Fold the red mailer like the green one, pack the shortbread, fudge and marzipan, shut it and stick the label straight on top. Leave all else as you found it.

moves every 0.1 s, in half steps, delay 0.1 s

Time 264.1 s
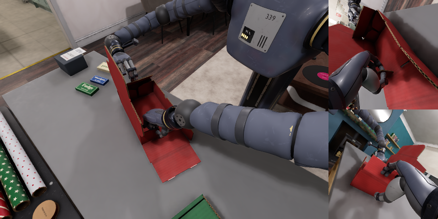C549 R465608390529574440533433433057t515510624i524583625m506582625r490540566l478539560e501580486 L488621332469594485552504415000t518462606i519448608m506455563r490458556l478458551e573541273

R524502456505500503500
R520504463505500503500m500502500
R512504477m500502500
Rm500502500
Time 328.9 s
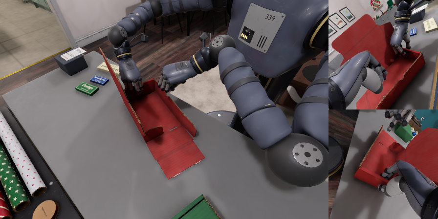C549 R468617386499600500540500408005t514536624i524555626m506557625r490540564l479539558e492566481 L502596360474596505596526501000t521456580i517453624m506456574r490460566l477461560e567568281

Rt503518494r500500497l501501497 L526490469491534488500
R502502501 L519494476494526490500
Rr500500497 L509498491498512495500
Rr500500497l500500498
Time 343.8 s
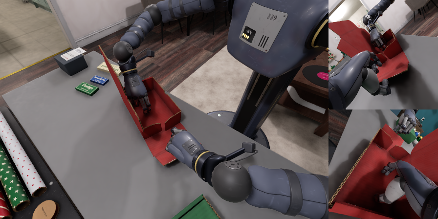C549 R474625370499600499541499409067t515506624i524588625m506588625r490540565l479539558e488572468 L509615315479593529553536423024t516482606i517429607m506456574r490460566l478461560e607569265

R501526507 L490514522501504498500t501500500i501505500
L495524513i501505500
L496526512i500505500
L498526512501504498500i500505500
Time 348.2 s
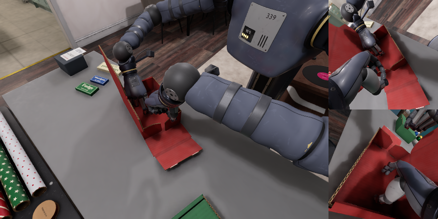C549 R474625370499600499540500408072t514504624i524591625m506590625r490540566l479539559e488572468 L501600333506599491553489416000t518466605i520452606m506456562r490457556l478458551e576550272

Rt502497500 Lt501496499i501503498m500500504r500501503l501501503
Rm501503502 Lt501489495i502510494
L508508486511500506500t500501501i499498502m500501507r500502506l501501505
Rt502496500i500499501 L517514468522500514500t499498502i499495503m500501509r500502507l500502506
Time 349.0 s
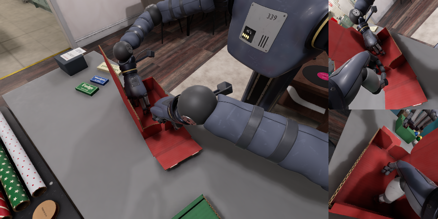C549 R474625370499600499540499408071t514503625i524590625m506590625r490540566l479539559e488572468 L503602328498600503553504415000t517463607i520448608m506457574r490460566l478461559e586556267

Rm502504501 Lt500495500i500501500
Lt500498499i500502499
L501506498504500502500
Rt503495500 L507512488514500508500t500508502i499492501
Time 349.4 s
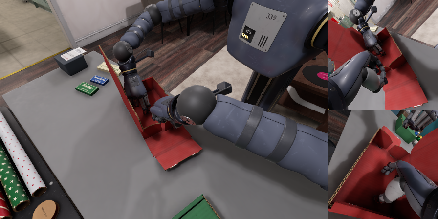C549 R474625370499600499540499408072t515504625i524591625m506590625r490540566l479539559e488572468 L503602328498600503553504415000t517460607i519448608m506457574r490460566l478461559e586556267

Rt503495499 L512514477520500513500t498520503i497483502
Rm501504501 L515510472520500513500t498522503i496473502
Rm501504502 L512494477515500510500t499519500e525514495
Rt502496500 L508468486e506492497
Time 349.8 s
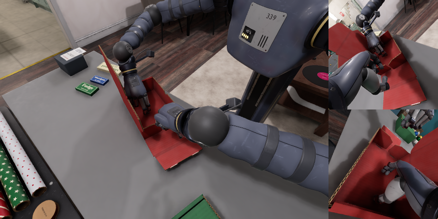C549 R474625370499600499540499408073t515502624i524591625m506590625r490540566l479539559e488572468 L505603324489598517552520417023t515480610i516427611m506457574r490460566l478461559e597561265

Rm501505502 L511456479500500500500t500504500
L525466445
L536482417503502499500
L539488405504504500500
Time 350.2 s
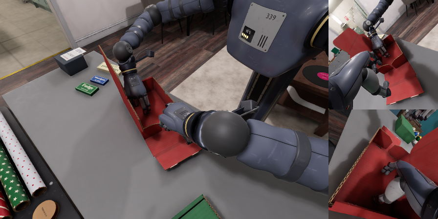C549 R474625370499600498540499408073t515503624i524591625m506591625r490540566l479539559e488572468 L509595315488598518552522417033t515486610i515420610m506457574r490460566l478461559e605558263

L534490420504502502500
L517496459e503496499
hold
Rt502497500
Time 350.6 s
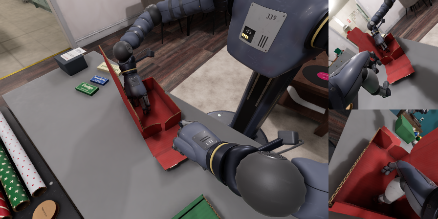C549 R474625370499600498540499408073t515502624i524591625m506590625r490540566l479539559e488572468 L515593301487597521550525417033t515486610i515420610m506457574r490460566l478461559e612557262

Rm501506501
hold
Rt501497500
Lt500501502i500498504m500500502
Lt502507509i501490511m499498517
Lt502515513i504482513m498478540
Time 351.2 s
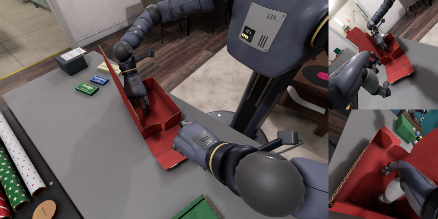C549 R474625370499600499540499408073t515503624i524591625m506591625r490540566l479539559e488572468 L515593302487597521550524417035t515487611i515418613m506457576r490460566l478461559e611557262

Lt500521511i508479509m499456545
Lt498518504i506489504m501446531
Lt499509500i504498501m502463512
Lt499504499i502499500m501477501
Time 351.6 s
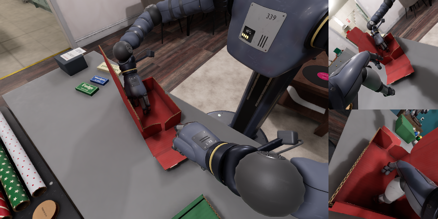C549 R474625370499600499540499408073t515503624i524591625m506591625r490540566l479539559e488572468 L515593302487597521550524417092t516510624i522396625m506409626r490460566l478461559e611557262

Rm502506502
hold
Li500498499
hold
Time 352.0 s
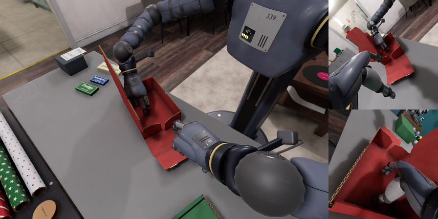C549 R474625370499600499540499408073t515503625i524591625m506591625r490540566l479539559e488572468 L515593302487597521550524417096t515512623i524396625m506394626r490460566l478461559e611557262

Lt500494502i500502501m500502500
L501518503505500503500t500485501i500509500m500511500
L503538506512500507500t500485501i500510500m500512500
Rt500497499m501506501 L505548507518498509500t500489500i500509500m500511500
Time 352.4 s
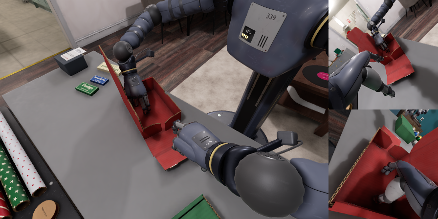C549 R474625370499600498540499408073t515503625i524591625m506591626r490540566l479539559e488572468 L515595302486596523550527418084t515502625i523404626m506401626r490460566l478461559e613559262

L505548507517498511500t500490500i500510500m500512500
L505546507515498510500t500488500i500510500m500512500
L504546509516498509500t500488500i500509500m500512500
L501544512512500507500t500490500i500510500m500512500
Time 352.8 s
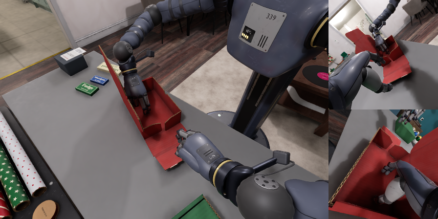C549 R474625370499600498540499408073t515502624i524591625m506591625r490540566l479539559e489572468 L516605304478591535548541423057t515488625i523416626m506416626r490460566l478461559e617566264

L497542514509500505500t500501500i500503500m500504500
L491538516t501492499i500505499m500505499r500500499l501500499
Rt500498501 L491536518t500497500i500505500m500504500r500500501l501500500e469518506
L490532519t500496500r500500501
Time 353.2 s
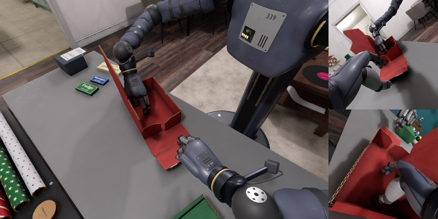C549 R474625370499600498540499408073t515502624i524591625m506591625r490540566l479539559e489572468 L515613308475588540547547425041t515480624i523423625m506424625r490460565l479461559e615570265

L491528518t500492498i500506499m500505499r499500500
Rm502506501 L489522521t499500500i500501500m500501500r499500500
L485514524t500502500
L485506528
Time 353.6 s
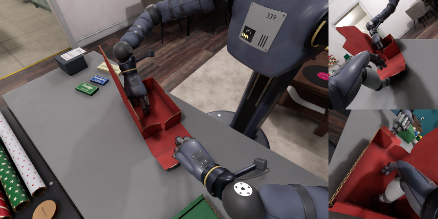C549 R474625370499600499540499408073t515503625i524591625m506591625r490540566l479539559e488572468 L513618311475588540547547425036t515480624i523428625m506428625r490460566l479461559e613572266

L482502533
Rm502506502 L485500528t500490500r501500500
L489502521t501482500
R504528509m502507502 Lt501475499
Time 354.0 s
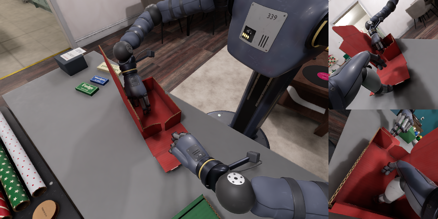C549 R474625370499600499540499408073t515502625i524590625m506590625r490540566l479539559e488572468 L511617315476589539548546425054t514497624i523427626m506428625r490460566l479461559e611573266

Lt501471499
L494504515t502467498
Rt501499499 Lt502464497
Rt501500499 Lt502462495
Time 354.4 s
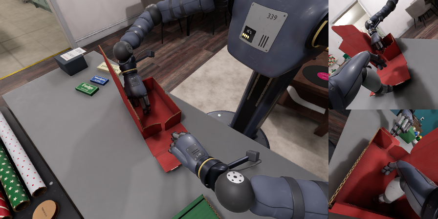C549 R474625370499600499540499408073t515502625i524590625m506590625r490540566l479539559e488572468 L511618314476589538548545425053t514496625i523427626m506428625r491460566l479461559e611572266

Rm502508501 Lt502460494
Lt503458492
Lt503457491
Lt503458491
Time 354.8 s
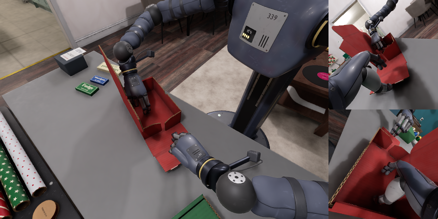C549 R474625370499600498540499408074t515502624i524591625m506590625r490540566l479539559e489572469 L512617314476590537548544425048t515490625i523427626m506428625r491460566l479461559e611572266

Rt501501501m502508502 L488508526504502502500t501484498i500506500m500505500
L485508533498504499500t500496500
L484508534496504495500t500498500i500507500m500505500
L487506525497500496500t501496501i500507500m500505500
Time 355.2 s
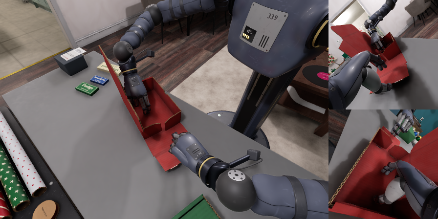C549 R474625370499600498540499408073t515503624i524591625m506591625r490540566l479539559e489572469 L511617315478591535548541423051t514498624i523433626m506432625r491460566l479461559e608571265

L493504517502500501500t501497501i500507500m500505500
R506530506 Li500507500m500505500
Rm502506501 Lt501498501i500507500m500505500
Rt500499500 Lt501498501i500507500m500505500
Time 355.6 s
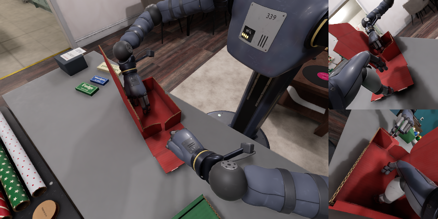C549 R474625371499600498540499408072t515504625i524591625m506592626r490540566l479539559e489572469 L510618317478592534549540422048t514503624i523441626m506438625r491460566l479461559e608571266

R506530506m502506501 Lt501499500i500507499m500505500
Rt500499500 L499504502t501500500i500506499m500505500
Rt500499500m502506501 Lm500505499
Lm500505500
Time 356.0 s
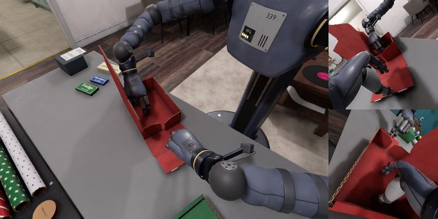C549 R474625371499600499540499408073t515503624i524591625m507591625r490540566l479539559e489572468 L510618318478591534548541422042t514504624i524449625m506444626r491460566l479461559e608571266

R505528507 Lt502495501i500501499m500501499
Lt502490502i499503499m500501499r499500498l500500499
Ll500499498
Lr500499498
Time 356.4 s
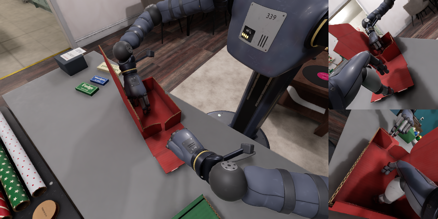C549 R474625370499600499540499408073t515503624i524591625m507591625r490540566l479539559e488572468 L510618317478591534549541423038t514503625i523452625m506447624r490460565l479461559e608571266

Rm501506501 L497502505t501493501r500499498
L496494507496500498500l500500499
L495486509493500496500
Rm501506502 L493480512492500494500
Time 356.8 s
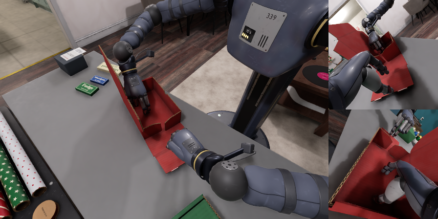C549 R474625370499600499540499408073t515503624i524591625m506591625r490540566l479539559e488572468 L510616317479592532549538422036t514502625i523453624m506448624r490459563l479460557e607570265

L492478514489500492500e460476499
L491472518487500491500e455470499
L489470521485500490500
L488470523483500489500t501496500
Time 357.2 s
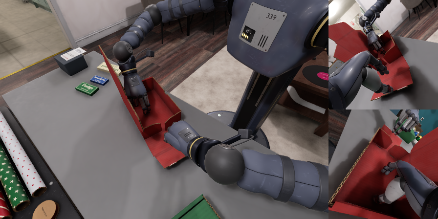C549 R474625370499600499540499408073t515503624i524591625m506591625r490540566l479539559e488572468 L508611320485596524551528419032t514497626i523453624m506448624r490459563l479460557e601563264

L484470525482500488500t501497500m500501499
L483472527480500487500t500504499i501497501m500502501r500501503l500501503
Rt499499500m501505501 L481474531479500489500t500502499
L480476533481500490500t500500499
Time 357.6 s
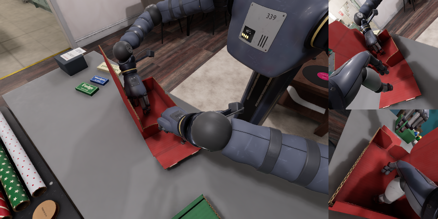C549 R474625371499600499540499408073t515503624i524591625m506591625r490540566l479539559e488572468 L505604325494599509553511416031t515496625i523451625m506449625r490460564l478461558e590555266

L482482533482500488500
L480486533482500488500t500492500
L481488531483500489500t500487500e434474530
L488492523490500493500t500487500e454480523
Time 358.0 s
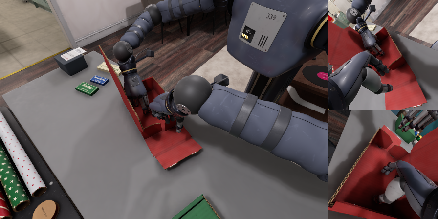C549 R474625371499600499540499408073t515503624i524591625m506591625r490540566l479539559e488572468 L502600332503600495553494415027t515492625i524450625m506449625r490460566l478461560e578548270

Rm502505502 L494500511495500497500t500487500
L498502504t500489500
L497502501498500499500t500491500
L498502504t500491500
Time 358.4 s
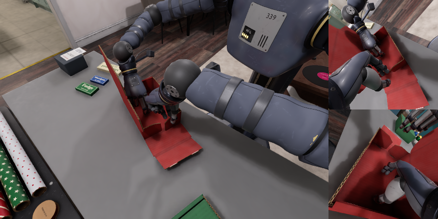C549 R474625370499600499540499408073t515503624i524591625m506591625r490540566l479539559e488572468 L501598334505599491553490416011t515476625i524450625m506449625r490460566l478461560e575546272

L499504502t500492500
Lt500492500
L504506493505500503500t500493500
Rm501505501 L513512475516500509500t500493500
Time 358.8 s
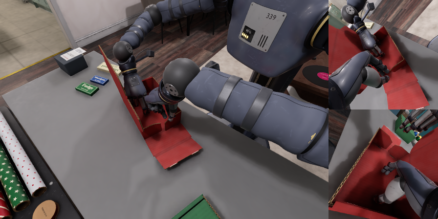C549 R474625370499600498540499408073t515503624i524591625m506591625r490540566l479539559e488572468 L501598334505599491553490416001t515466625i524450625m506449625r490460566l478461560e576547271

L520516463522500514500t500493500
Rm501504501 L514514474515500510500t500494500
L504508493505500503500t501487495i499505498m500506497r500500499l501500499
Lt502478490i497510495m499510494r500500497l501500497
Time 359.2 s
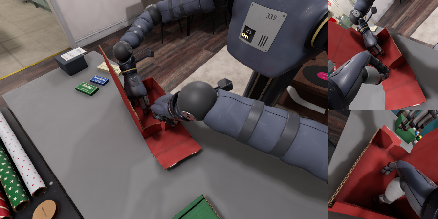C549 R474625370499600499540499408073t515502624i524591625m506590625r490540566l479539559e488572468 L504601328498600503553504415000t515459625i524449625m506449625r490460566l478461560e586552267

Lt502480491i497510496
L500502500t501487495i498507497m500506497r500500497l501499497
Rm502504502 L503504499500498500500t501492497i499505499m500503499l501500498
L513512505494494503500t500501499i500497500m500496500r500499500l501500500
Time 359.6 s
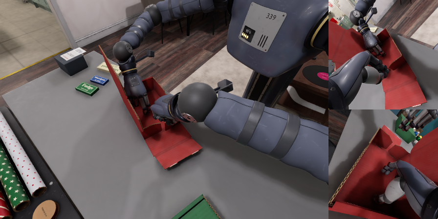C549 R474625370499600499540499408073t515503624i524591625m506591625r490540566l479539559e488572468 L503601329498600503553503415000t515456624i524450625m506451624r490460562l479461556e586552267

L524520511489490508500t500514500i502483502m500488501r500500502l500500502
L526522511488488509500t500520501i501479501m501475503r500499504l500500502
L522528510490490506500t500520501m501480501r500500502l500500502
L511538506i499487499r500500502l500500502
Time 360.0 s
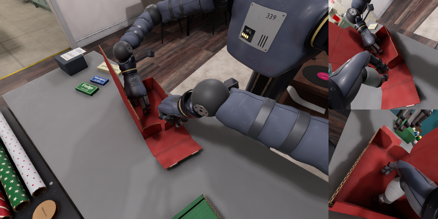C549 R474625370499600498540499408073t515503624i524591625m506591625r490540566l479539559e488572468 L508604330492600495559500419023t515472624i525434627m506433627r490460565l479461558e590551265

L499546506499498502500t500504500i499496499m500498499
L490544510t500501500i499499499e476518510
Rt499500500 L484538521
L474522540
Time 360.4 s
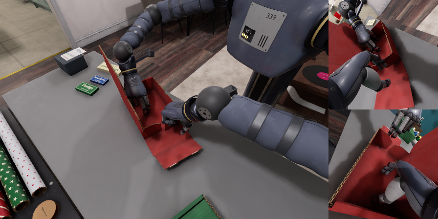C549 R474625370499600498540499408073t515503624i524591625m506591625r490540566l479539559e489572468 L508613332491599494561500420036t515479624i524427626m506427626r490460566l479461559e587555267

L471512557
L483506557
L499504549
Rm501504501 L508502540
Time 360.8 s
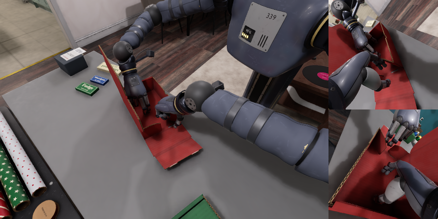C549 R474625371499600498540499408073t515503624i524591625m507591625r490540566l479539559e489572468 L503615343491599494561500420036t515479624i524428626m506428626r490460566l479461559e578556271

L510502532
L507504520i500499499
hold
L501504503
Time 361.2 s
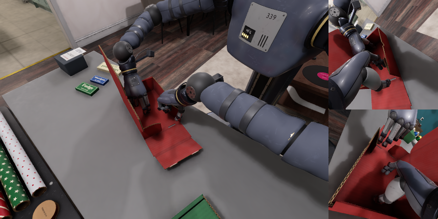C549 R474625370499600499540499408073t515503624i524591625m506591625r490540566l479539559e488572468 L505615348491599494561500420036t515479624i523428625m506428626r490460566l479461559e576557272

hold
L501502503
Li501500501
hold
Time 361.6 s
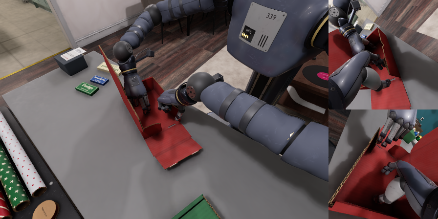C549 R474625370499600499540499408073t515503624i524591625m506591625r490540566l479539559e488572468 L505614349491599494561500420036t515479624i523427625m506428626r490460566l479461559e576557272

hold
L502504501
Rt499501501
L501504503
hold
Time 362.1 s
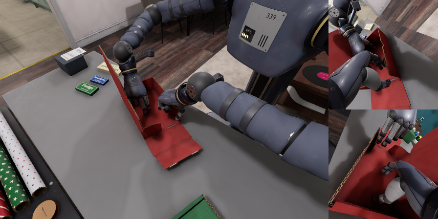C549 R474625371499600499540499408073t515503625i524591625m506591625r490540566l479539559e488572468 L505614349491599494561500420037t515479624i524427626m506428626r490460566l479461559e576557272

Rm501503502 Li499500500
hold
hold
Rt500500499
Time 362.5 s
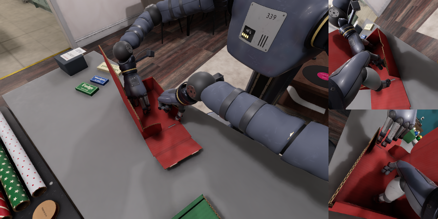C549 R474625370499600499540499408073t515503625i524591625m506591625r490540566l479539559e488572468 L505614349491599494561500420036t515479624i523427626m506428626r490460566l479461559e576557272

L501504503
Li501501500
hold
L500504496i501500499
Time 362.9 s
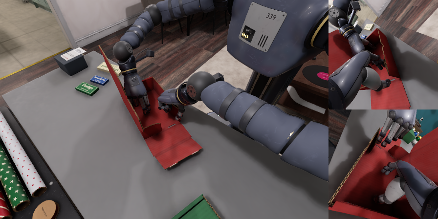C549 R474625370499600498540499408073t515503624i524591625m506591625r490540566l479539559e489572468 L505614349491599494561500420036t515479624i524428626m506428626r490460566l479461559e576557272

L491504475
L485502451
Rm502503501 L493498437e526490485
Rt499501500 L505488439i500500501
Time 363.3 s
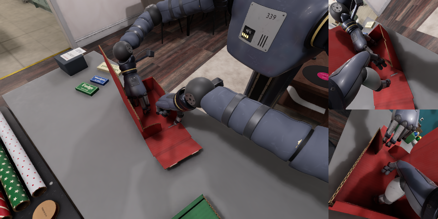C549 R474625370499600498540499408073t515503624i524591625m506591625r490540566l479539559e489572468 L503614340491599494560500420036t515479624i524428625m506428626r490460566l479461559e581556270

L511462458
L511442474503502499500
R505528507t499501501 L514456465512504504500
L519482444521506507500
